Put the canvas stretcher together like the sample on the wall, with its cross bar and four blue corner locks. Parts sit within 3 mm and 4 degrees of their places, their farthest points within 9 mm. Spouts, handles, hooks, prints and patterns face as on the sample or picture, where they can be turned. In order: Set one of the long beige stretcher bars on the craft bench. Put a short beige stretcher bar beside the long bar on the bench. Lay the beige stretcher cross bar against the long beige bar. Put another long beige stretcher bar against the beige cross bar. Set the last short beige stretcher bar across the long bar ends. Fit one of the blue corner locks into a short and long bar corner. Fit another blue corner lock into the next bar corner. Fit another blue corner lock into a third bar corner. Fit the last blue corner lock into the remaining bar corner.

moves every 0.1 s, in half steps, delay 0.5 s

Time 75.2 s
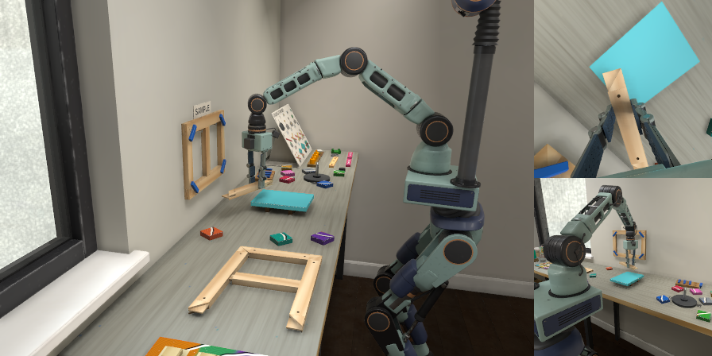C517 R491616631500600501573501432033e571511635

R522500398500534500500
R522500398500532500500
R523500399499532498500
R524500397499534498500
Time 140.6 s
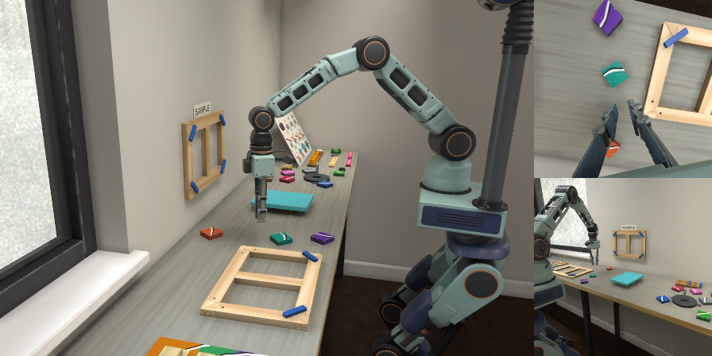C517 R494617560500600500519500402024e569504571

R479500604501510502500
R481502603500512500500
R481502603500512500500
R480500601501510502500
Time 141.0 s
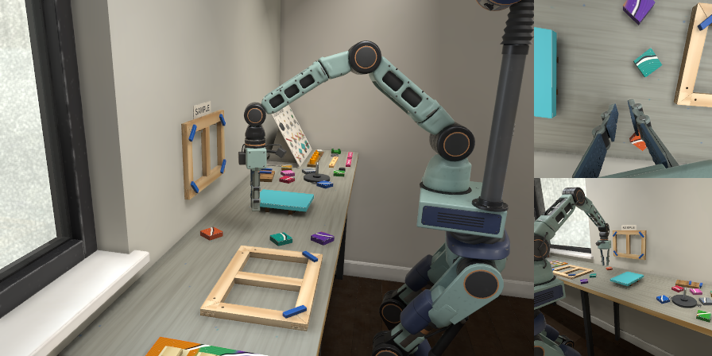C517 R490617583500600500511500401024e567507581

R482500593501510502500
R486500584500508500500
R489502562500506500500
R492500539503504501500
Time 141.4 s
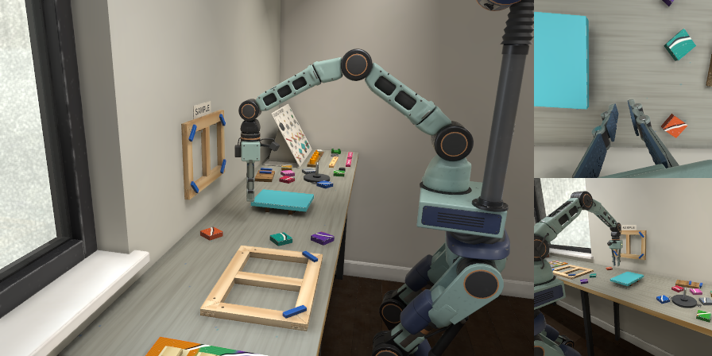C517 R485617605500600500503500400024e564513591

R497500518503502501500
R499500505
hold
hold
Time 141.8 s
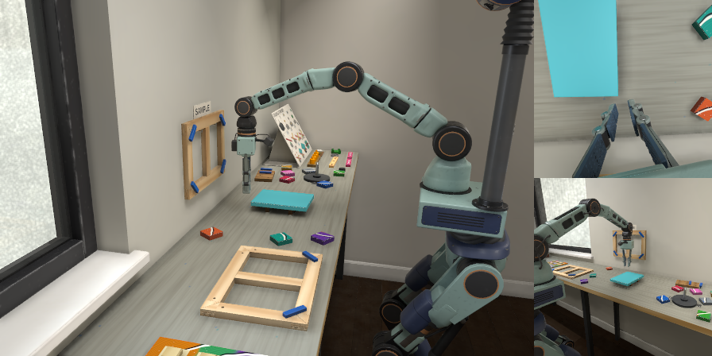C517 R482617626500600499495499400024e561522600

hold
B500498500
B501495500
B502492500
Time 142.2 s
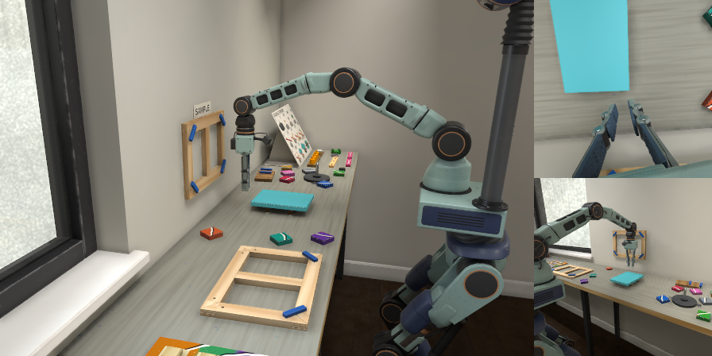C517 R481617631500600500493500400024e560526602

B502489500
B503486500
B503483500
B504480500
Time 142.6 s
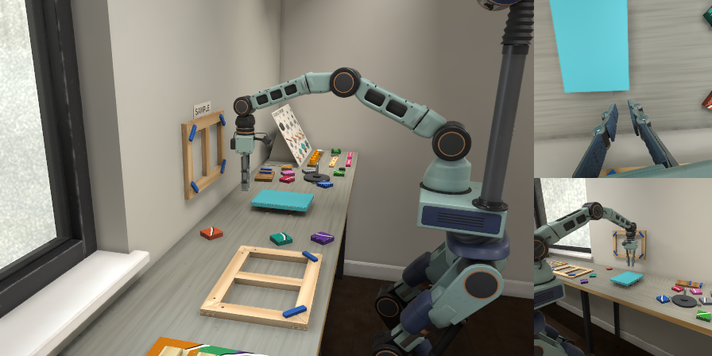C517 R481617631500600500493500400024e560525602

B504478500
B505475501
B505472501
B506470500
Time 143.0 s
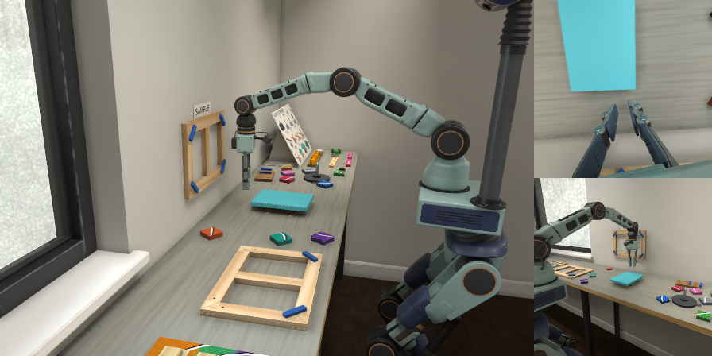C517 R482617635500600500493500400024e561525607

B506468500
B507466500
B507465500
B507464500
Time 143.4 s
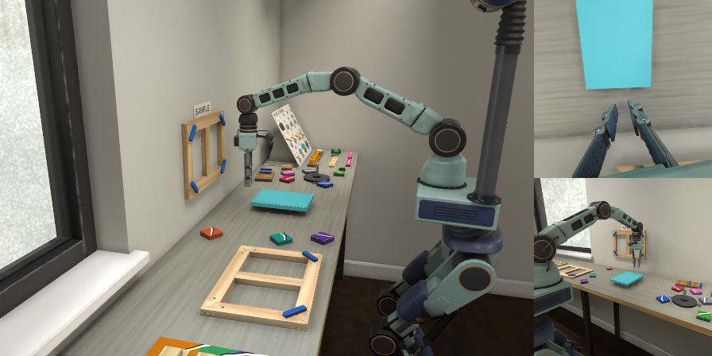C517 R483617645500600500494500400024e563525616

B507462501
B508461501
B508461500
B508461500
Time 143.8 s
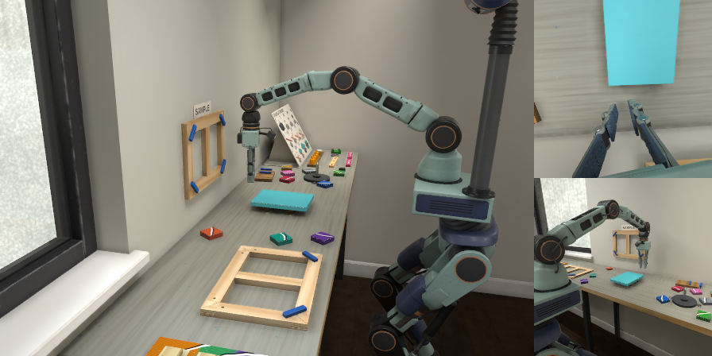C517 R485617659500600500494500400024e565525630

B507461500
B507460501
B507461501
B508462500
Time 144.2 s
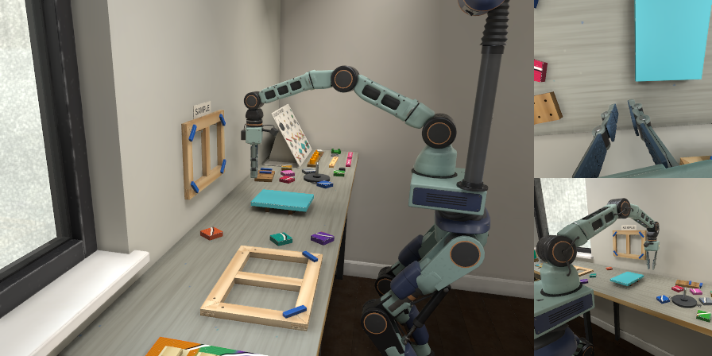C517 R488617675500600500494500400024e568525646

B508463500
B507463500
B506465500
B506468500
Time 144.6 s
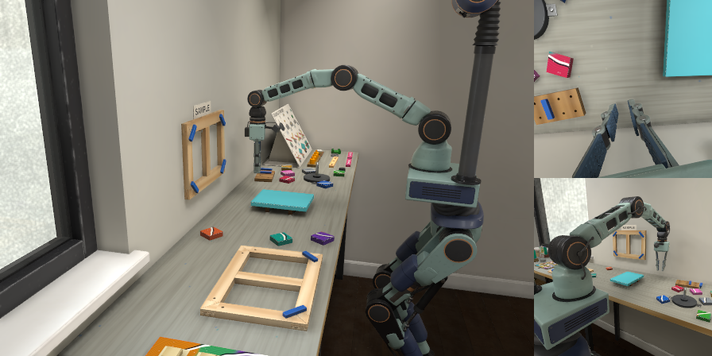C517 R491617692500600500494500400024e571525663

B506469501
B506470501
B506473500
B505476500
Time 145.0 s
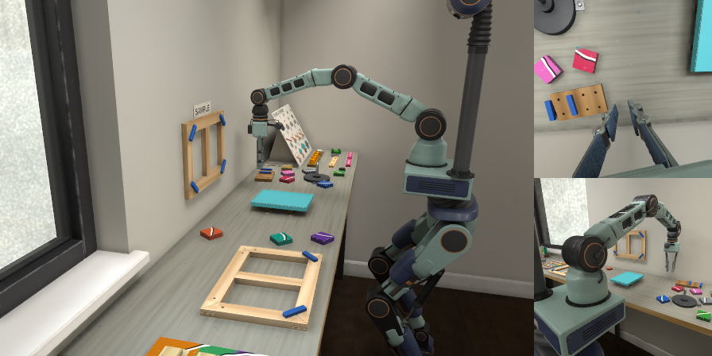C517 R494617708500600500494500400024e573525680

B504478500
B503481500
B503484500
B503487500
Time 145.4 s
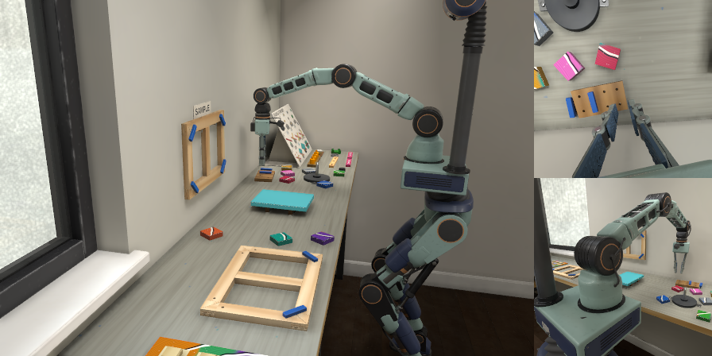C517 R496617721500600500494500400024e576525693

B502490500
B501493500
hold
hold
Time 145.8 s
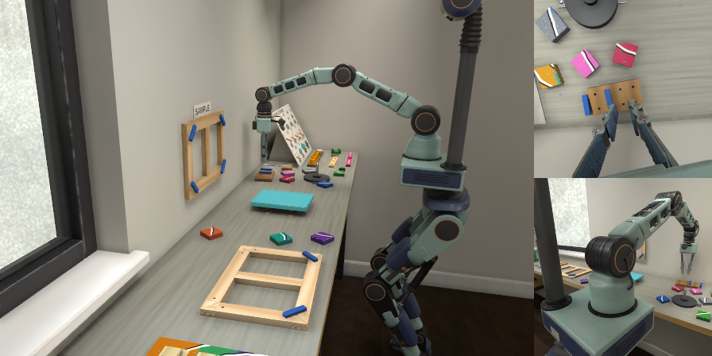C517 R498617731500600500494500400024e577525703

hold
hold
hold
R502510503500502500500
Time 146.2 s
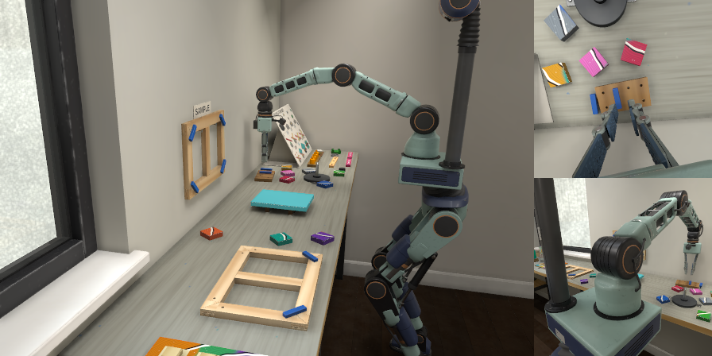C517 R498617736500600500494500400024e578525707

R503524510500506500500
R504538516500510500500
R504546516500510500500
R503544510500506500500
R501540502
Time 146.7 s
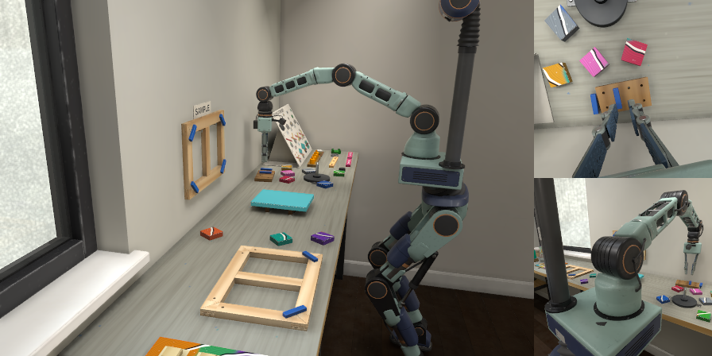C517 R498617736500600500494500400024e578526707

R500532500500502500500
R500526500
R500514500
hold
